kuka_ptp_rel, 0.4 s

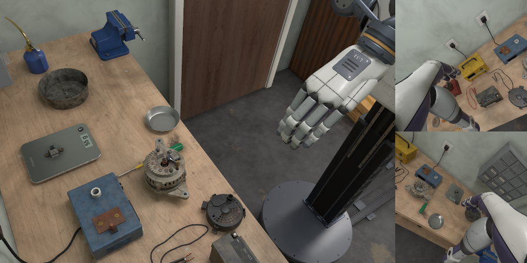R joints 14 107 29 116 106 -88 33, 391 -376 543, 0 0 -100, 100 0 0, 96, tips 15 -12 123, 21 106 124, 4 106 125, -13 107 122, -28 104 102. L joints 106 27 -69 96 73 -103 64, 558 77 511, 0 0 -100, -100 0 0, 96, tips 15 12 123, 21 -106 124, 4 -106 125, -13 -107 122, -28 -104 102. Torso joints 846. Base. Camera 936 280 914, -38 -52 -77, -85 53 6

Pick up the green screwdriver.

R: PTP_REL {A1 -2.34, A2 1.49, A3 -0.11, A4 -1.19, A5 0.15, A6 2.08, A7 -0.58}
L: PTP_REL {A1 -0.53, A2 -0.48, A3 -0.50, A4 -1.89, A5 -0.55, A6 0.93, A7 -1.28}
SET_base({forward 21.3, left 0.0, turn_left 0.00})
